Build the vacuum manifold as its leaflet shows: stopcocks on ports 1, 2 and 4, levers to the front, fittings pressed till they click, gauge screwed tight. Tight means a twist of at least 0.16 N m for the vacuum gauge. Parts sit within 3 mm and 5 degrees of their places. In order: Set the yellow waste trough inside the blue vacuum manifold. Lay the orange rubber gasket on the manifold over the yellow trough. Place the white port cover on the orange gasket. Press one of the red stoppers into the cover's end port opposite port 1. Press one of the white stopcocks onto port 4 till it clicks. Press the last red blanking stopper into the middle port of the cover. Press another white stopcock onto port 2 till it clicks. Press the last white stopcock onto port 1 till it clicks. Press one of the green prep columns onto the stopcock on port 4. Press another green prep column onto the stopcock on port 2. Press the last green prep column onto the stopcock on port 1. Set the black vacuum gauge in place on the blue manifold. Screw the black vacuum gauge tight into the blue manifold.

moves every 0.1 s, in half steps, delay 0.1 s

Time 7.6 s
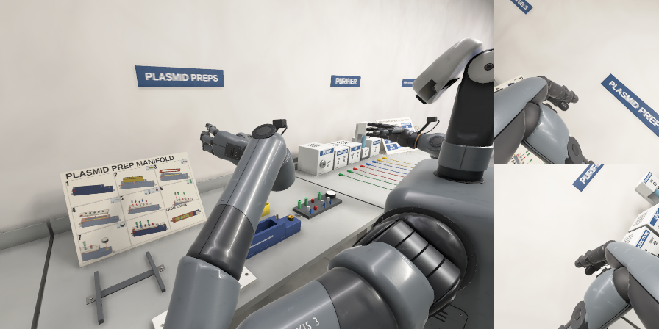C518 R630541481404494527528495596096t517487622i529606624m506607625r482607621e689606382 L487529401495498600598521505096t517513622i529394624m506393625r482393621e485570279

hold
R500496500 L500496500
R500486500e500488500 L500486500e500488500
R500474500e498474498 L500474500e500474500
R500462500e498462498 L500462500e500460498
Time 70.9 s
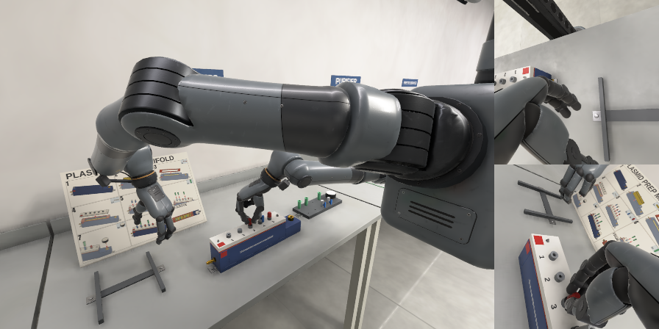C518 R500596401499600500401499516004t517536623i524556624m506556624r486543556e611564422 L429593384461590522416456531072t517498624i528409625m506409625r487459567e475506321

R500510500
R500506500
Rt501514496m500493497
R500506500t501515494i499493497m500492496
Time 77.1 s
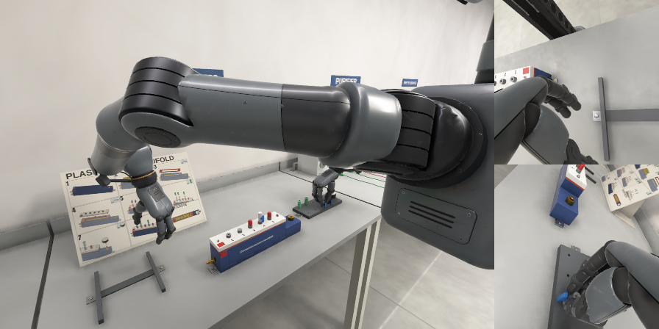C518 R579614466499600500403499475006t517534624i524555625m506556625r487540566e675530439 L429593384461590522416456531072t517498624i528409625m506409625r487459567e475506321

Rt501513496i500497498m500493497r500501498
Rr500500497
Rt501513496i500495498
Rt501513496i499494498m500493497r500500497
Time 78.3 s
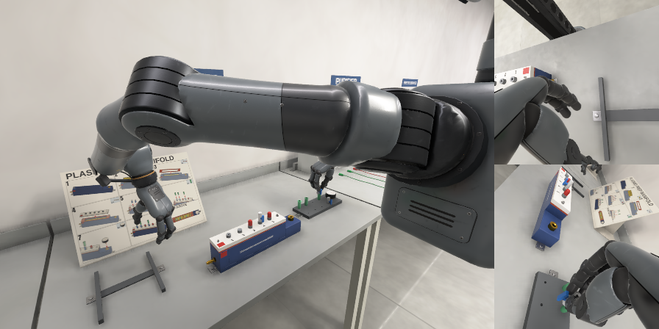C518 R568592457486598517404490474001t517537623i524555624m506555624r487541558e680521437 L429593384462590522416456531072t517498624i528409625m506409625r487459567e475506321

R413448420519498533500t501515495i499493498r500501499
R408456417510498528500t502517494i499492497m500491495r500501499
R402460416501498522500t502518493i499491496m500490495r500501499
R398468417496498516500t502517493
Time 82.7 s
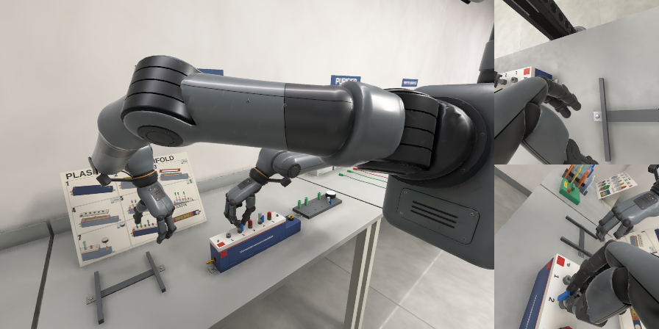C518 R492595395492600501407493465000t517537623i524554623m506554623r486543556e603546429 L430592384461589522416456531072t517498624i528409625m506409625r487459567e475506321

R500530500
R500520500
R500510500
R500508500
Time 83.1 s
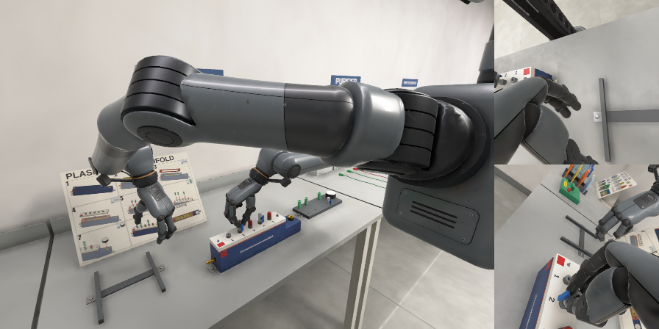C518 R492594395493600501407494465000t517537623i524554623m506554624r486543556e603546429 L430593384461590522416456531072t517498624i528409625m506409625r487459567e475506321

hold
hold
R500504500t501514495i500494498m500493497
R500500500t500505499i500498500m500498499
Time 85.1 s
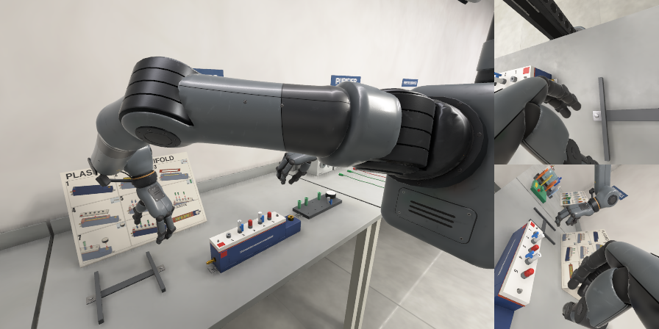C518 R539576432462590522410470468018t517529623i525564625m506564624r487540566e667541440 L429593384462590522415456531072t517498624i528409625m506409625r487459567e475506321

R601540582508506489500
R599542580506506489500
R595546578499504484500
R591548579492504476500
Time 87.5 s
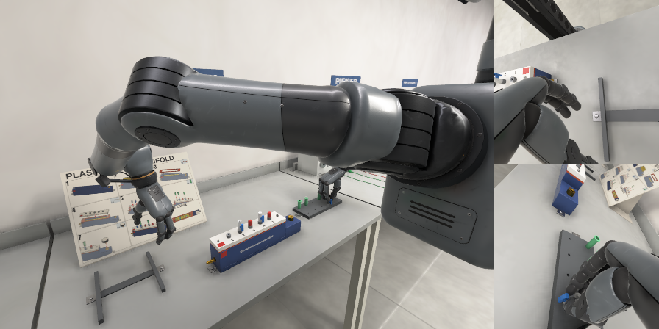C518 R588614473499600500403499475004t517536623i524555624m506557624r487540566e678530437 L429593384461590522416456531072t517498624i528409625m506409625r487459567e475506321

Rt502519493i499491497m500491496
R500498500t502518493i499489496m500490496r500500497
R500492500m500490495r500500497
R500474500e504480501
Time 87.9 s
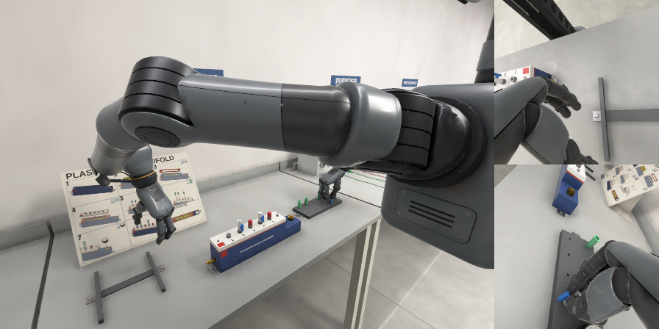C518 R588614473499600500403499475001t517538623i524554624m506556624r487540562e679530437 L429593384461590522416456531072t517498624i528409625m506409625r487459567e475506321

R498454498502500500500i499490496r500500497
R488436488506500503500
R471428475509500505500
R452426458518500513500r500501498
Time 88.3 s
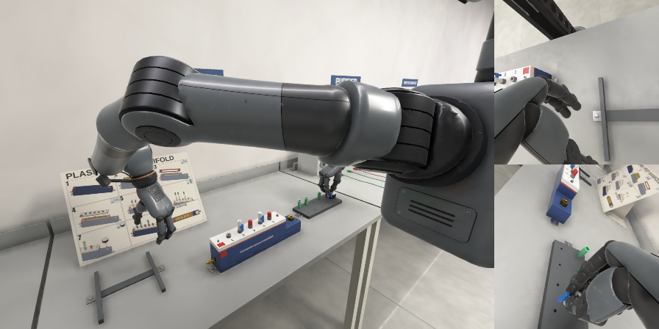C518 R585601470497600504403498475001t517538623i524554624m506556624r487540559e682523437 L429593384461590522416456531072t517498624i528409625m506409625r487459567e475506321

R436432441525500520500
R424442431526500526500
R416448426524500530500r500501499
R411456421518500529500
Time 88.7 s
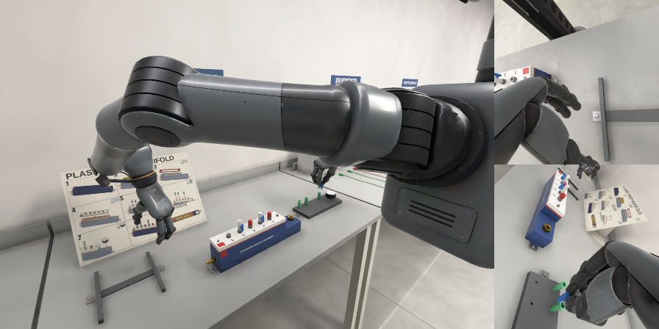C518 R569588457480595523405486474001t517538623i524554624m506556624r487541558e684521435 L429593384462590522416456531072t517498624i528409625m506409625r487459567e475506321

R407462419510498526500
R405468420501498520500r500501499
R403472422496498516500
R403476422494498511500
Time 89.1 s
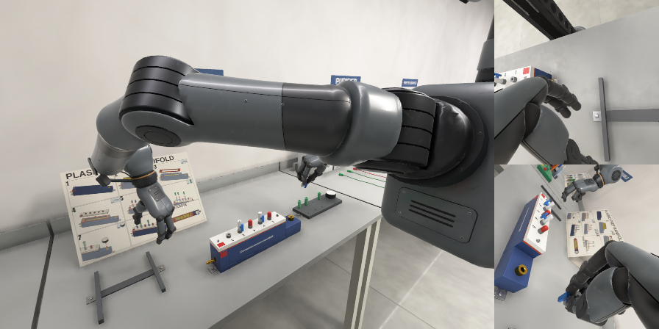C518 R548580440466591524408473472001t517538623i524554624m506556624r486543557e675536438 L429593384461590522416456531072t517498624i528409625m506409625r487459567e475506321

R403480422493498509500e411566514
R403484422491498509500e403558509
R403488420491498507500
R401492420490498502500
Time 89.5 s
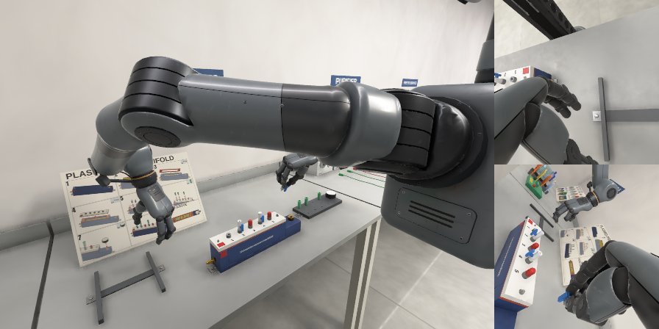C518 R527576423461590518410466473001t517538623i524554624m506556624r486543556e654549440 L429593384461590522416456531072t517498624i528409625m506409625r487459567e475506321

R401496420488498496500
R401500422486498486500
R399506423486498475500
R398514425485498467500
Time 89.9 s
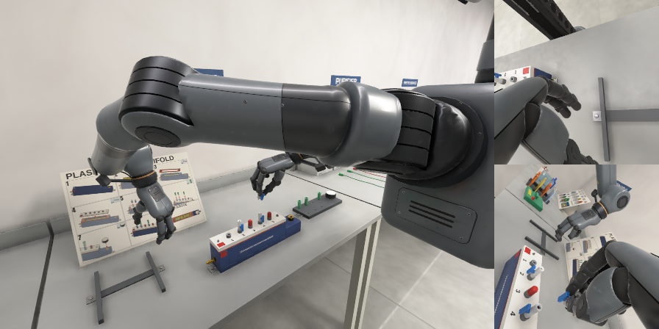C518 R505577406470595508407473475001t517538623i524554624m506556624r486543556e625551438 L429593384461590522416456531072t517498624i528409625m506409625r487459567e475506321

R404522428486500461500
R419532437492500462500
R435540447495500469500
R457546467497500483500
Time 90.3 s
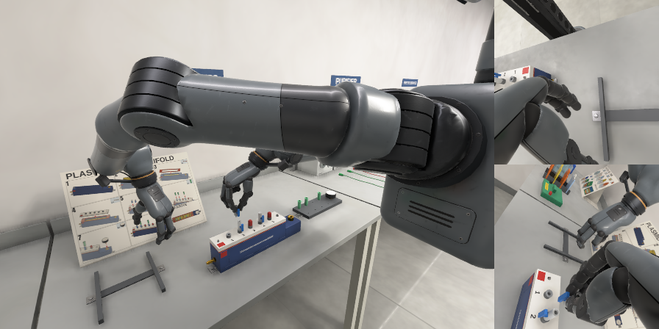C518 R487583391497600500403497476001t517538623i524554624m506556624r486543556e598543426 L429593384461590522416456531072t517498624i528409625m506409625r487459567e475506321

R478546486 L502498502
R494530499
R502512502
hold
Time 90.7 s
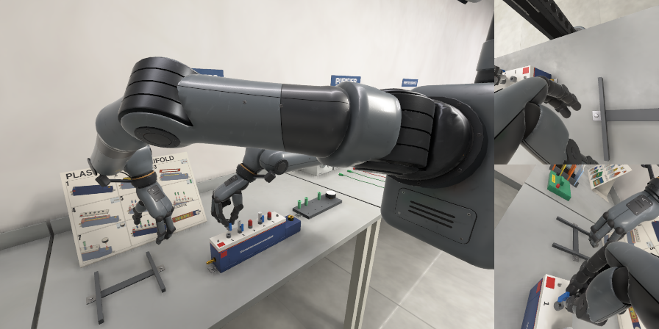C518 R484590390499600499403498476001t517538623i524554624m506556624r486543556e594545422 L429593384461590522416456531072t517498624i528409625m506409625r487459567e475506321

R500500500
R498500498 L500500498
R502506498501498504500 L500500498
R505512497500494510500
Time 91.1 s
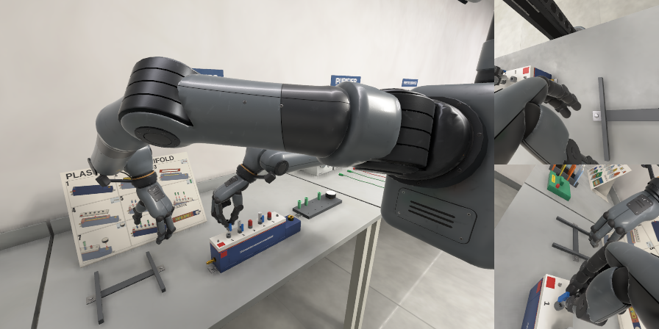C518 R484591389497600500403497475001t517538623i524554624m506556624r486543556e595545423 L429593384462590522416456531072t517498624i528409625m506409625r487459567e475506321

R504512499
R502510498
R500510500
R500512500
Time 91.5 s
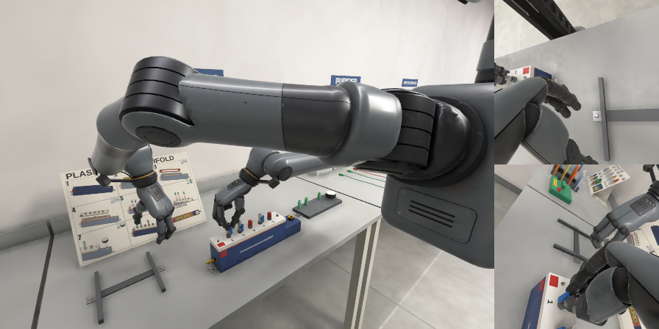C518 R485593389494600500404494473001t517538623i524554624m506556624r486543556e596547423 L429593384461590522416456531072t517498624i528409625m506409625r487459567e475506321

R500510500
R502508500
hold
hold
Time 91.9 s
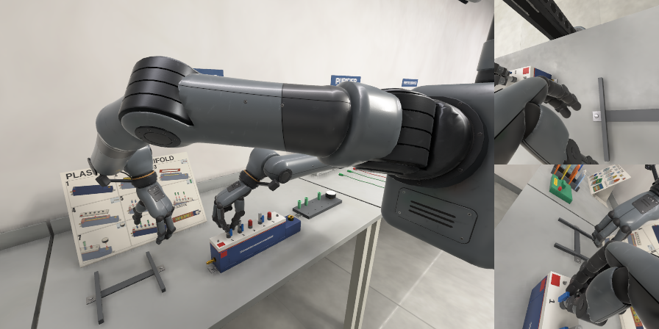C518 R485594389493600500404494473001t517538623i524554624m506556624r486543556e597548423 L429593384461590522416456531072t517498624i528409625m506409625r487459567e475506321

hold
R500514500
R502524500
R502528500
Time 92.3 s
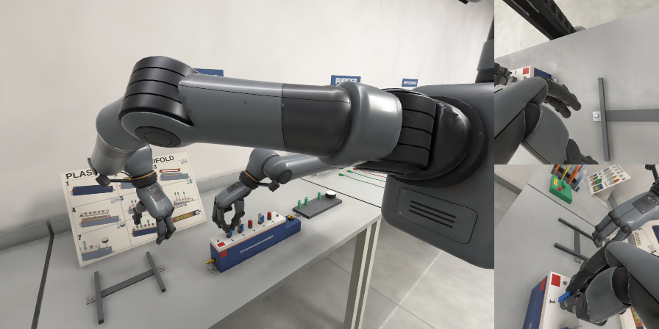C518 R485595389493600500404493473000t517538623i524554624m506556624r486543556e597548422 L430593384461590522416456531072t517498624i528409625m506409625r487459567e475506321

R502532502e500504498
R502532502
R502530502
R502520502
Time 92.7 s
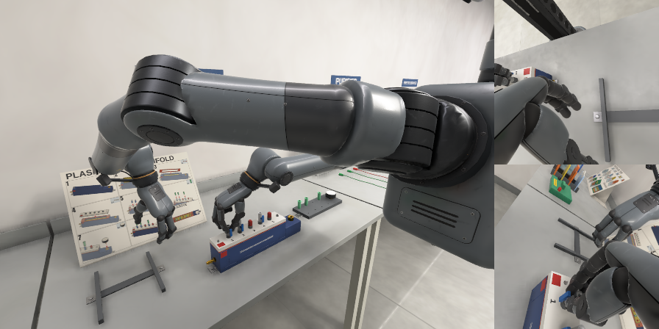C518 R485595389492600500404492473000t517538623i524553624m506556623r486543556e596548423 L430592384461589522416456531072t517498624i528409625m506409625r487459567e475506321

R502510502
R502508502
hold
hold
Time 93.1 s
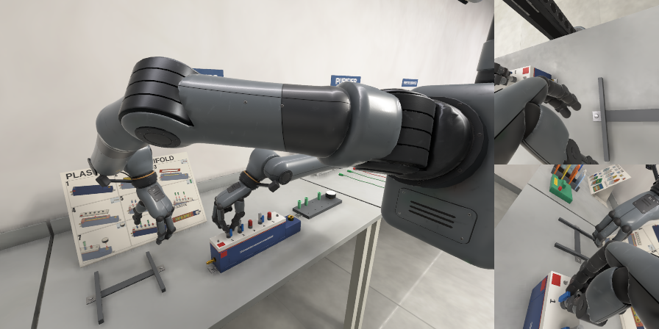C518 R485594389493600500404493473001t517538623i524553624m506556623r486543556e596547423 L429593384461590522416456531072t517498624i528409625m506409625r487459567e475506321

hold
R502504500t502514495i499493497m500493497
R502500500t500505498i500498499m500498499
R500498500t500499500i500501500m500501500
R500494500t500499500i500501500m500501500
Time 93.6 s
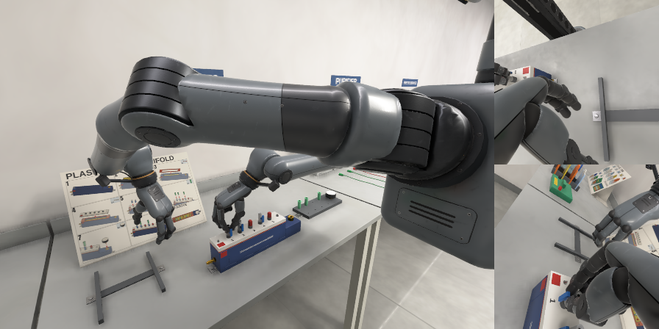C518 R485594389494600500404494473002t517537623i524555624m506557624r486543556e596547423 L429593384462590522416456531072t517498624i528409625m506409625r487459567e475506321

R502474502t500498500i500501500m500502500 L502498502
R504454503500500502500t500498500i500502500m500502500
R512450512501502506500t500494500i501507500m500506500r500499502 L502500500
R526458526502504514500t500493500i501510500m500506500r500499505
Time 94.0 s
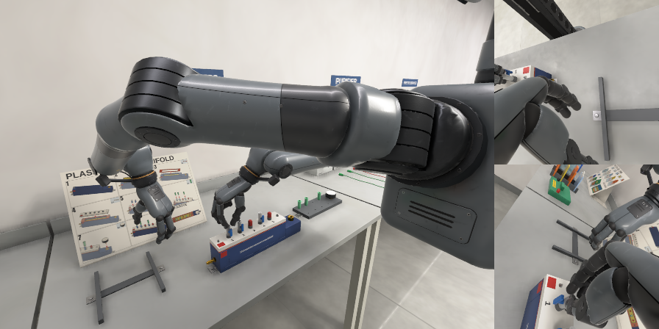C518 R485588389493600500404493473007t517535623i524557624m506560624r486543556e598545426 L429593384462590522416456531072t517498624i528409625m506409625r487459567e475506321

R549472550505508531500r500497506
R572484570509512544500r500498506
R590500585511514544500t500498501m500501501r500499505
R597512592513514536500r500500504
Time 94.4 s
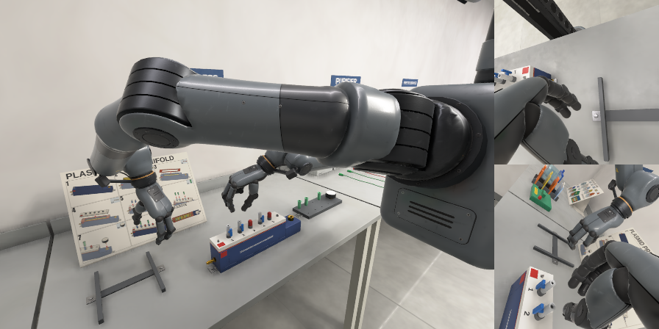C518 R496582402469595506407471479021t517529623i525566625m506565624r487540563e622556434 L429593384462590522415456531072t517498624i528409625m506409625r487459567e475506321

R595522594511514522500
R591528593507516507500 L498500498
R586532596504516499500 L496502497
R588534599503516494500e592478506
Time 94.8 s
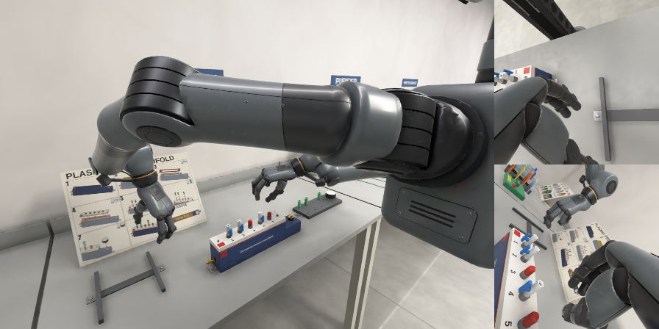C518 R516586422458589517410459487022t517527624i525566625m506566625r487540566e649561434 L429593384462590522416456531072t517498624i528409625m506409625r487459567e475506321

R590536599502514490500
R588538597499514484500
R584542598488514472500
R576542595480512462500
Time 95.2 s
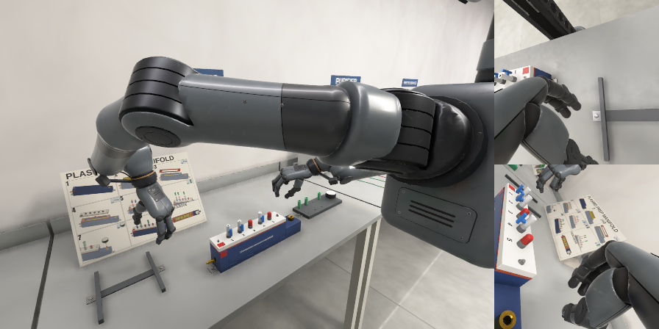C518 R536594443468593521405468497022t517527624i525566625m506566625r487540566e664551437 L429593384461590522416456531072t517498624i528409625m506409625r487459567e475506321

R568540585474508460500
R557538574474506461500
R544534555480504473500
R531530535486502486500
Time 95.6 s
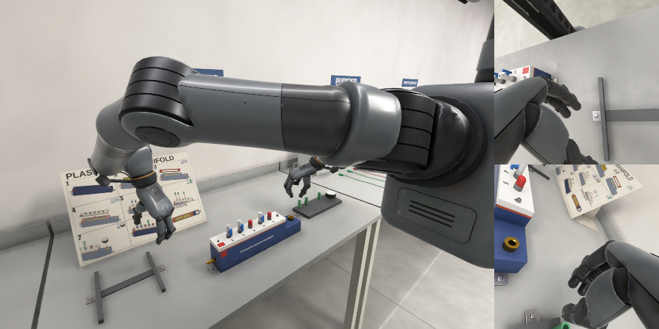C518 R550603460495600504400495506022t517527624i525566625m506566625r487540566e662536443 L429593384461590522416456531072t517498624i528409625m506409625r487459567e475506321

R518520515
R507506505 L502498500
R502500500
R498500500
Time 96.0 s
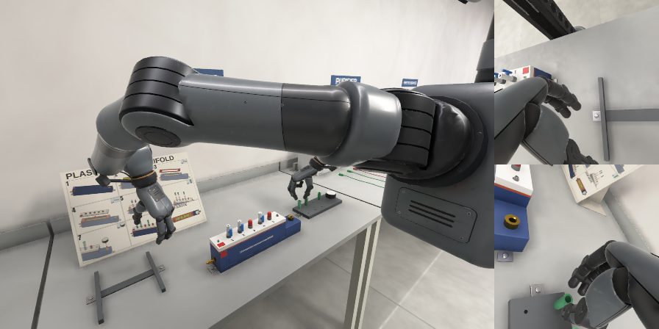C518 R554607463499600500400499507022t517527624i525566625m506566625r487540566e662535443 L429593384461590522416456531072t517498624i528409625m506409625r487459567e475506321

R498502498t500504500i500498500m500497500
R498514498t500506500i500496500m500494500
R498528498t500506500i500496500
R498532498t500505500i500495500m500494500
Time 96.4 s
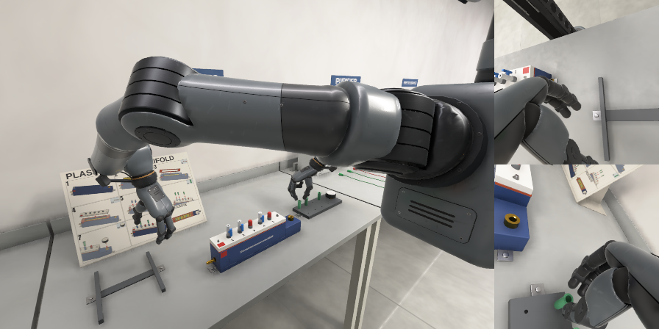C518 R553609463499600500400499507015t517531624i525564625m506562625r487540566e661537443 L429593384461590522416456531072t517498624i528409625m506409625r487459567e475506321

R500528498t500505500i500495500m500494500
R502516498t500500499i500497500m500499500
Rt501508498i500497499m500496498r500500499 L500500498
Rt502516494i500494497m500493496r500500497
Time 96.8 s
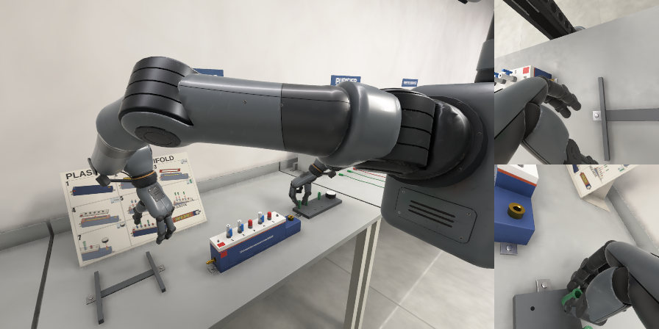C518 R553613463499600500400499507008t517534624i525560625m506558625r487540566e661539442 L429593384461590522416456531072t517498624i528409625m506409625r487459567e475506321

Rt502522492i499491496m500490495
R500496500t501513496i500494498m500494497r500500497
R498478500r500500497
R496454497502500500500r500500497
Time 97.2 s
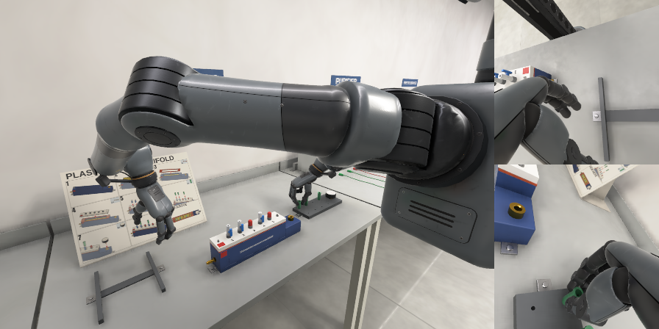C518 R553613463499600500400499507004t517538623i525560624m506557624r487540563e661538443 L429593384461590522416456531072t517498624i528409625m506409625r487459567e475506321

R492436487507500507500r500500497
R484430475514500514500
R474436458522500526500t502513495i499492497m500493497r500501497
R464440444529500537500t502515494i499491497m500492496
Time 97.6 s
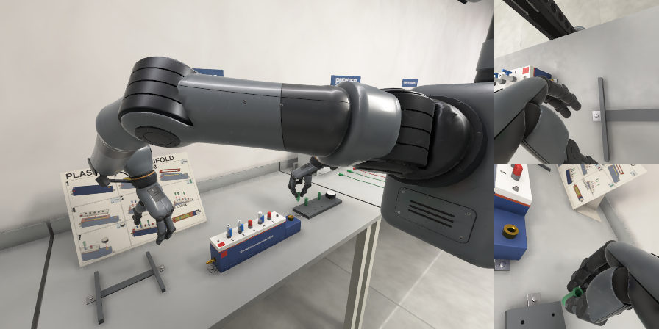C518 R550599459491599508401491506004t517538623i525560624m506557624r487540560e666537441 L429593384462590522416456531072t517498624i528409625m506409625r487459567e475506321

R455446428526498540500t502517494i499490497m500491496
R444450416518498537500t502517494r500501499
R433456411508498528500
R425460407498498514500t502517493i499490496r500501499
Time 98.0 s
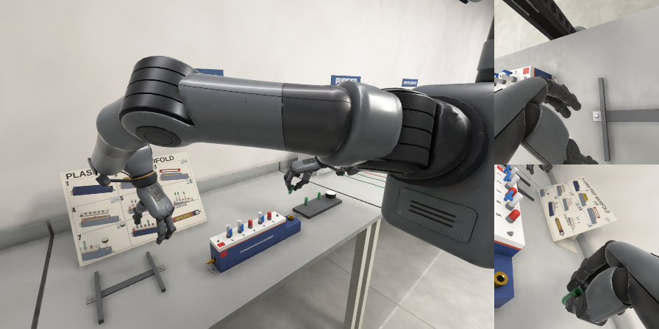C518 R539587444466591524407464502003t517538623i525559624m506556624r487541557e666554434 L430593384461590522416456531072t517498624i528409625m506409625r487459567e475506321

R420466403491498507500e419540500
R422472405488498500500
R425480411480498483500
R428486418477498464500
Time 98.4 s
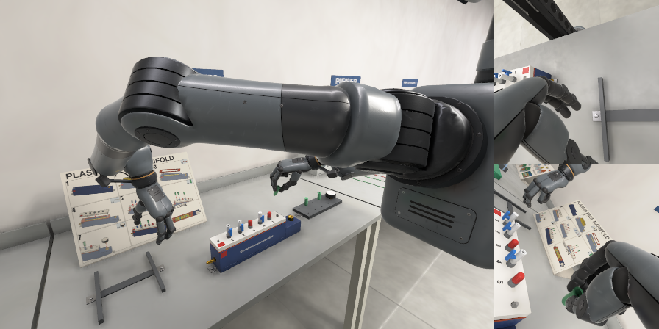C518 R522581424464592516407463504003t517538623i525559624m506556624r487542557e645559436 L429593384461590522416456531072t517498624i528409625m506409625r487459567e475506321

R438494432479498454500
R450500444483500455500
R466506458489500468500
R478510472495500483500
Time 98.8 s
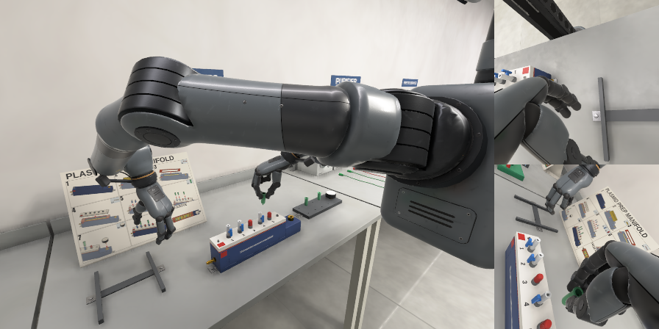C518 R510580409494600502400494507003t516538623i525559624m506556624r487542557e620550437 L429593384461590522416456531072t517498624i528409625m506409625r487459567e475506321

R492508489 L504498503
hold
hold
hold
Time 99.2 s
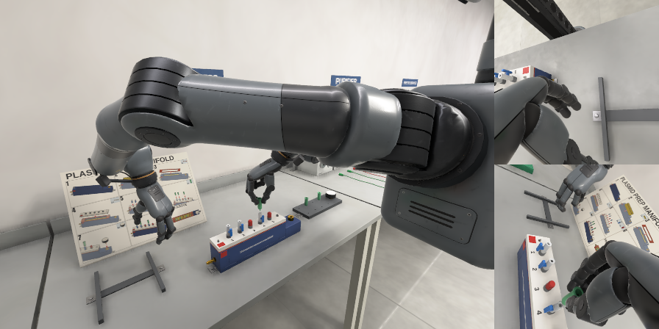C518 R509582407499600500400499507003t516538623i525559624m506556624r487542557e618549436 L429593384461590522416456531072t517498624i528409625m506409625r487459567e475506321

R502506502495500505500 L498500498
R506510503490500511500
R506512503493500509500
R504510503
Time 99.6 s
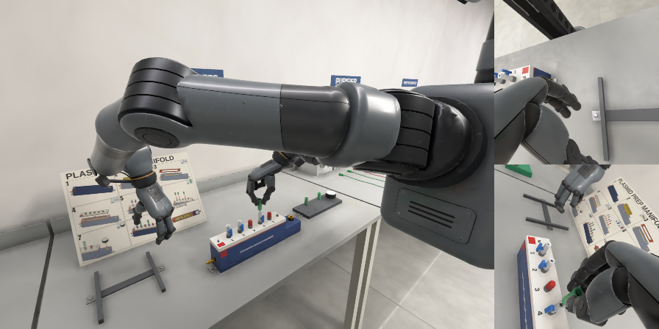C518 R509583407494600496400494507003t516538623i525559624m506556624r487542557e621552436 L429593384462590522416456531072t517498624i528409625m506409625r487459567e475506321

R502510502
R500512500
R498510500
R500508500
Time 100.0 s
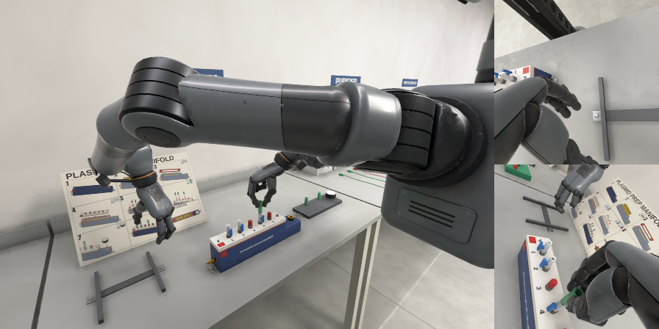C518 R509586407493600496400494507003t516538623i525559624m506556624r487542557e622553435 L429593384462590522416456531072t517498624i528409625m506409625r487459567e475506321

hold
hold
hold
R500514500
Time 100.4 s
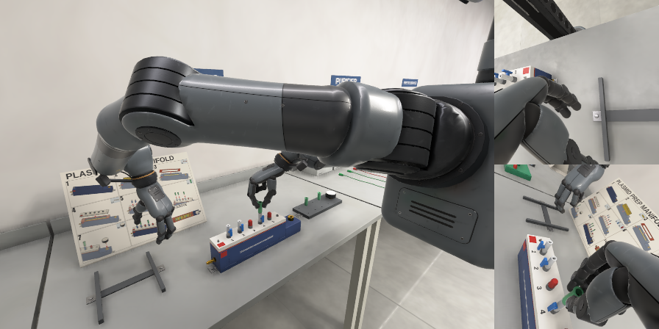C518 R509586407493600496400493507003t516538623i525559624m506556624r487542557e622554435 L429593384461590522416456531072t517498624i528409625m506409625r487459567e475506321

R502522500 L500500500
R502528500
R502532500
R500528500i499488496m500495498r500501500
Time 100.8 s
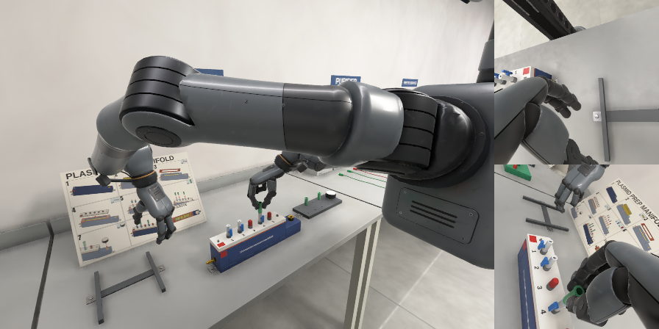C518 R509587407492600496401492507002t517539622i525560624m506554623r487542557e622555435 L430593384461590522416456531072t517498624i528409625m506409625r487459567e475506321

R500520500t502517494i499490497m500494498
R500510500
R500500500e497490506
R500498500
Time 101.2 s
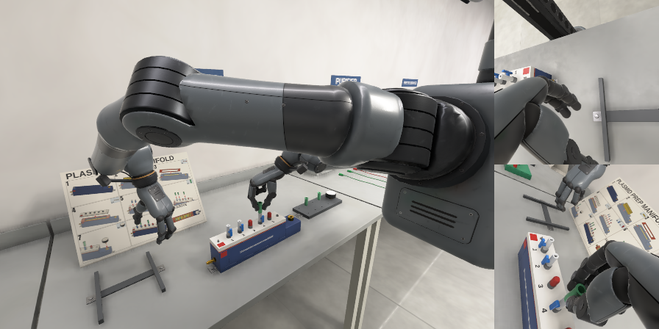C518 R509588407493600496400493507002t517539622i525560625m506554623r486543557e622554435 L430593384461590522416456531072t517498624i528409625m506409625r487459567e475506321

hold
hold
Rt502513495i499492497m500496497
R500498500t501504498i500497499m500499499
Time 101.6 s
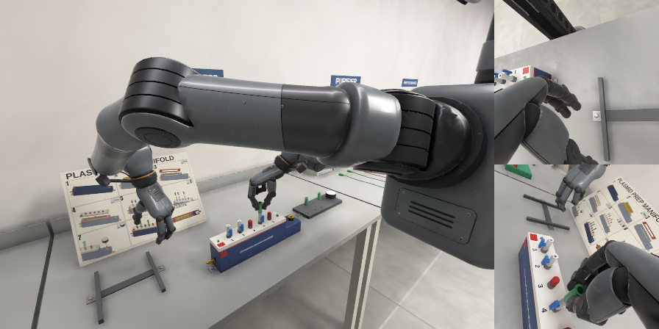C518 R509587407493600496400494507002t517539623i525561625m506553623r486543557e622553435 L429593384461590522416456531072t517498624i528409625m506409625r487459567e475506321

Rt500499500i500501500m500501500
Rt500499500i500501500
R500494498t500499500i500502500m500502500
R500490498t500498500i500502500m500503500
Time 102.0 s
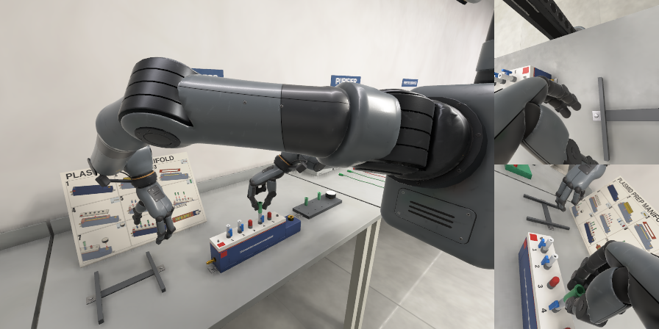C518 R509587407493600496400494507006t517536623i525562625m506555623r486543557e622553436 L429593384461590522416456531072t517498624i528409625m506409625r487459567e475506321

R500472500t500494500i501505500m500508500r500499501 L502500500
R502454500t500492500i501506500m500511501r500499505
R505450505502500502500i500503500m500511501r500497507
R514456514505500507500i500499500m500506501r500498507
